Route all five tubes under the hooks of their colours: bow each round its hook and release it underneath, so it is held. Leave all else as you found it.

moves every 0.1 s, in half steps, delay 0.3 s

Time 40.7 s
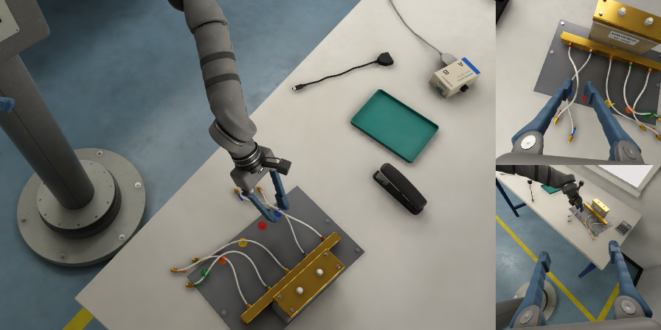C562 R395694370579561495516472405124e289694323 L526769362542583464435500424026e472691462

hold
hold
hold
hold
L498494487498492498500
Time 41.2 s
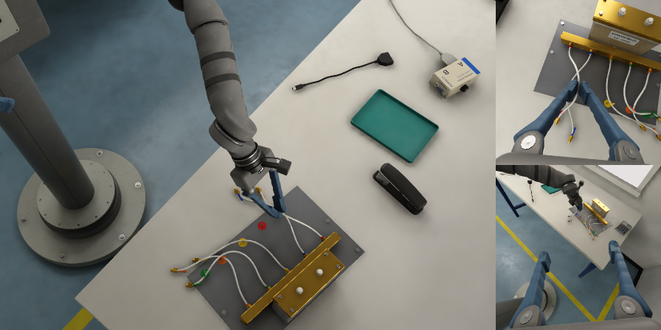C562 R395694370579561495516472405124e289694323 L526768362542583464435500424003e472691462

L496488475498482498500
L493486458497472495500
L491492448497464493500
L488508441497460491500
L486524443497458491500
L486544453495466491500
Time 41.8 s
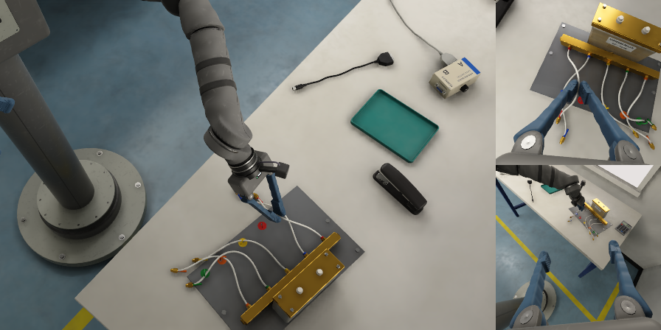C562 R395694370579561495516472405124e290694323 L525767357548582468445499417003e468691454

L489556468496476489500
L493562483494486487500
L497560491493494484500
L500546498493498481500
L501530504493500481500
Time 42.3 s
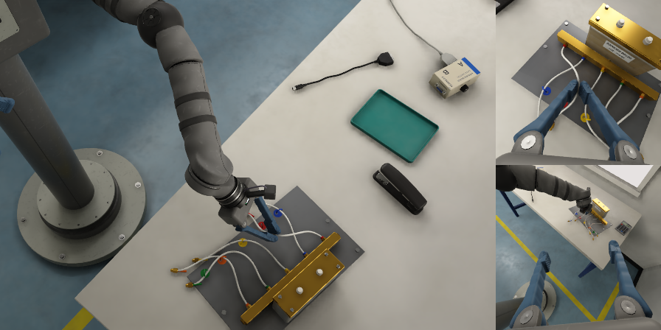C562 R395694370579561495516472405124e290693323 L523775348558578477464500407003e458699438

L506516513495500485500
L508506524495500491500
L511504528
L513502531500500500500
L509498528505500509500
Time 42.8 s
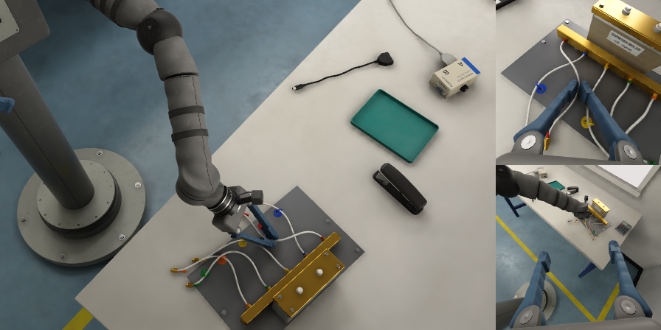C562 R395694370579561495516472405124e289694323 L523780349567570474464500407003e459702440

L506492523509498518500
L497490518511498528500
L493488515513498533500
L492492509509500528500
hold
